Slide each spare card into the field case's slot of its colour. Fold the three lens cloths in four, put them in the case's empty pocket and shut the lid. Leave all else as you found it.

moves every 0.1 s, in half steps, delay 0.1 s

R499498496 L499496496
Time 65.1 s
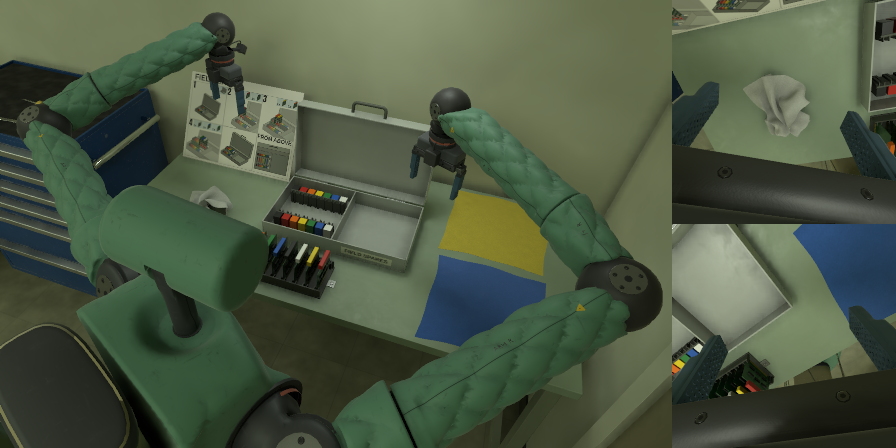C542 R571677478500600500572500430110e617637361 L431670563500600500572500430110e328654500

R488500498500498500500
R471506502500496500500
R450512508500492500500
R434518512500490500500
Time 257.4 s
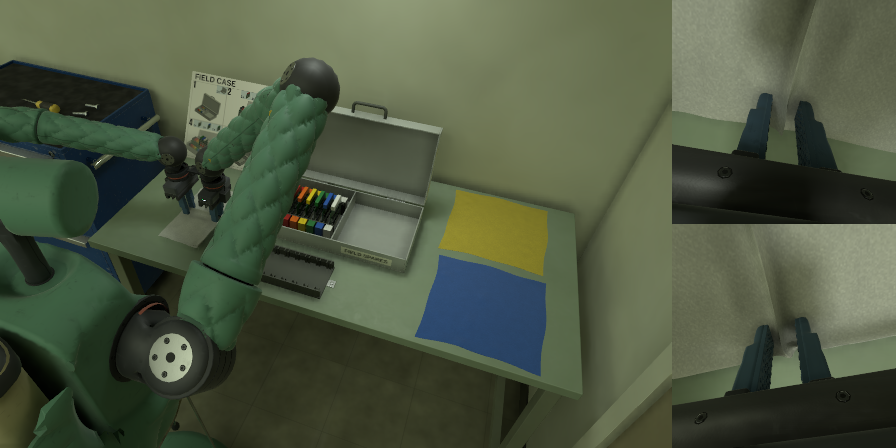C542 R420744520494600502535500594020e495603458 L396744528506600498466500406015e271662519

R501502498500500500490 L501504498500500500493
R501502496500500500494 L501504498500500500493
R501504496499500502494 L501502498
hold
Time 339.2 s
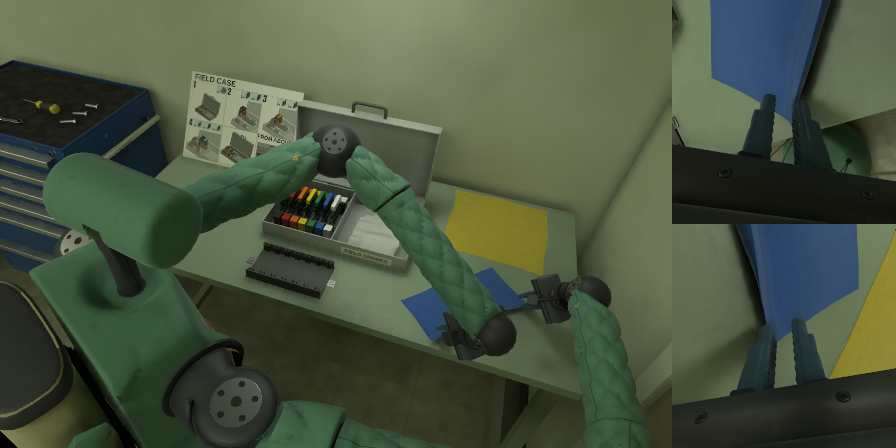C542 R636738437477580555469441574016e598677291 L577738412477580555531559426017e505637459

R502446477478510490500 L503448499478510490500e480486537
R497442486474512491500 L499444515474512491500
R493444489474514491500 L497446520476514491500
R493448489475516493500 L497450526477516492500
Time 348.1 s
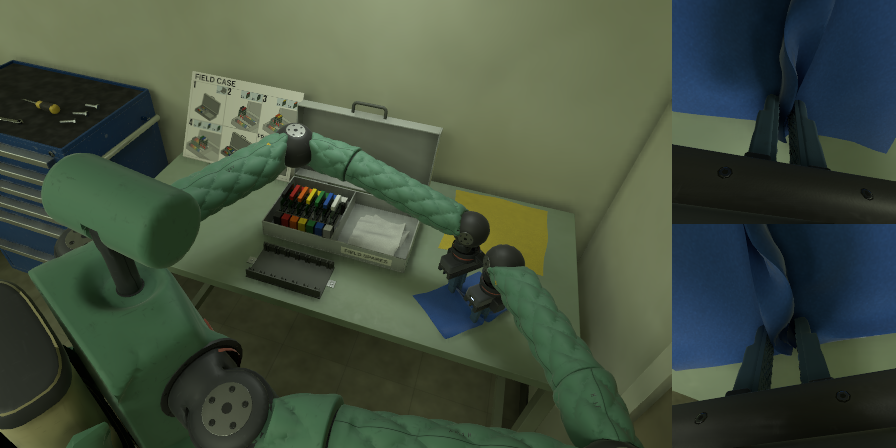C542 R604744428498600504591500541016e600663302 L593744451501600496409500458011e480668510

R498504499501500498492
R498502499501500498494
hold
L496504501
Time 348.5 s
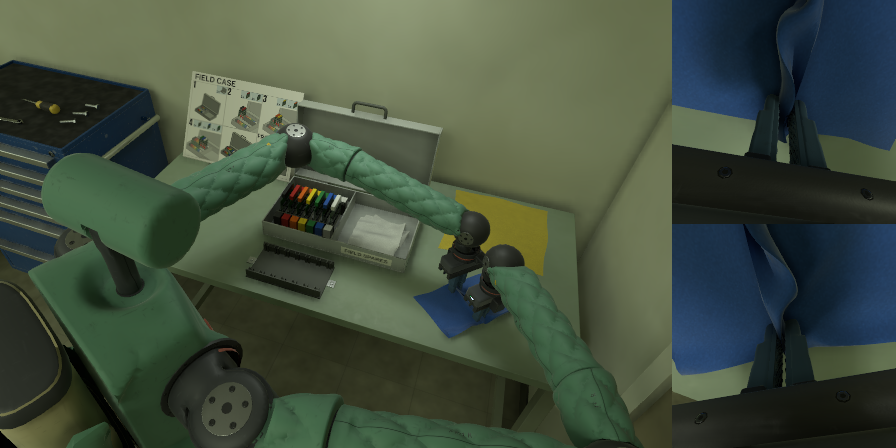C542 R604744428499600504591499541005e600663301 L593744451501600496409499458011e481668509

R496504499
L496502501
R496502499500500500490
hold
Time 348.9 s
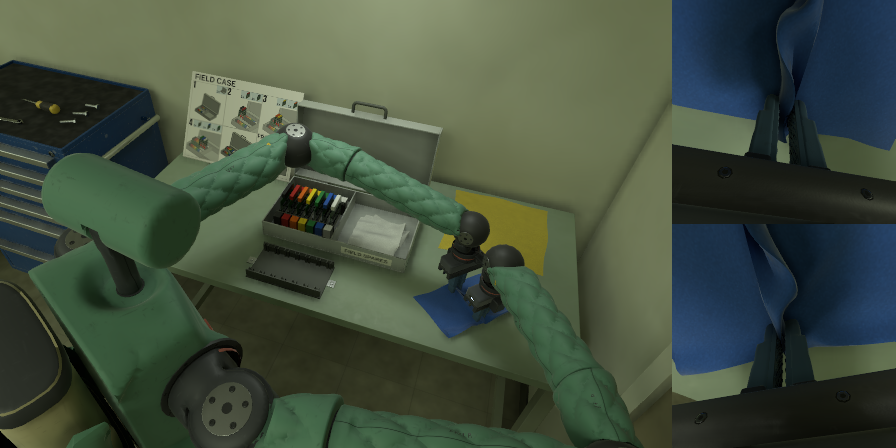C542 R604744428499600504591499541004e600663301 L593744451502600496409500458011e480668510

R498504499
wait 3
R496494499499498502500 L498494499
R496484499 L498484499
R498472499 L497472501
R496462499 L496462501501500498500
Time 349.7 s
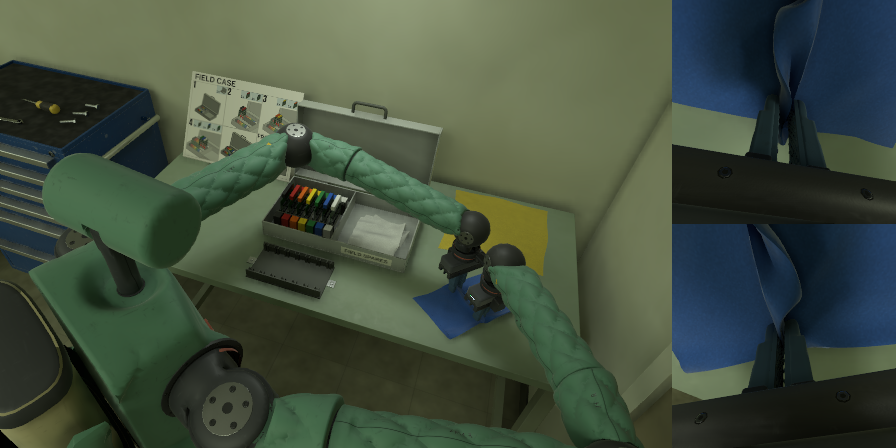C542 R604743428498600504591500542004e600663301 L593743451501600496409499458010e480668510

R496454499 L496454499
R496452499 L496452499e508484490
R498452499 L496452501e508484490
R498454499 L497454501e508486490
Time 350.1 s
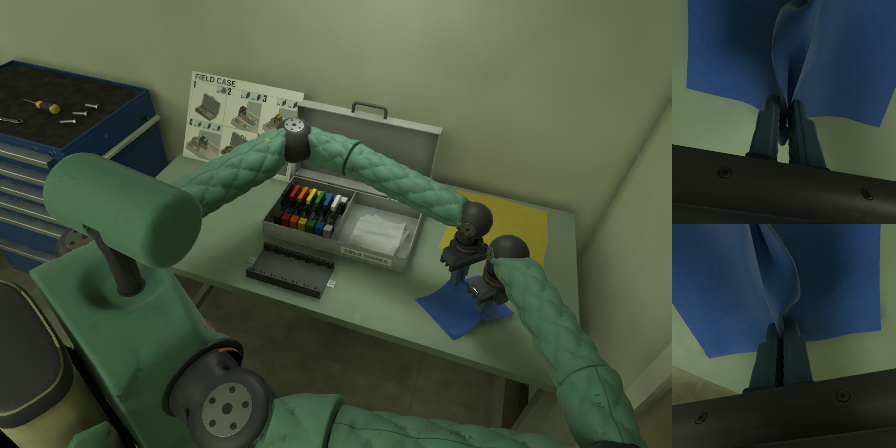C542 R604735428498600504591500542003e599661300 L593735451502600496409500458010e479664510

R497452501 L497456501
R497450501 L498452499
R496452499 L496452501
R498452499 L496450501
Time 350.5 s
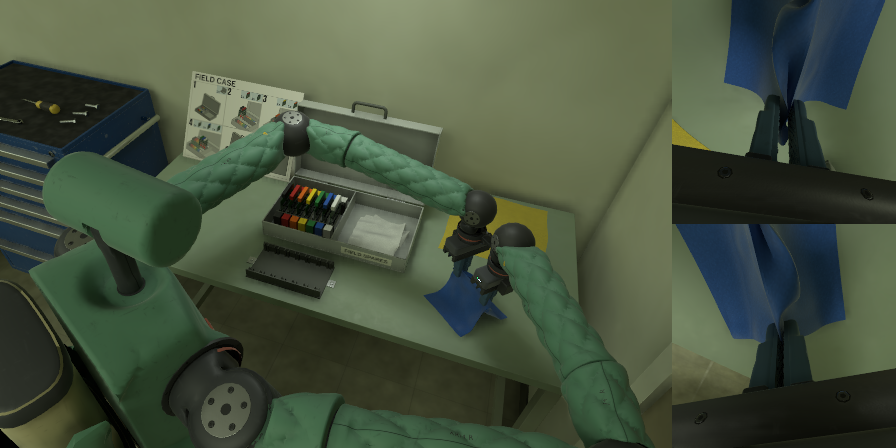C542 R604726428498600504591500542003e599658300 L593726451502600496409500458010e479659510

R498452499e499484508 L496452499
R497452501 L498454499e509486486
R496454501 L497454501e509484486
R496452499 L497452501e508488488
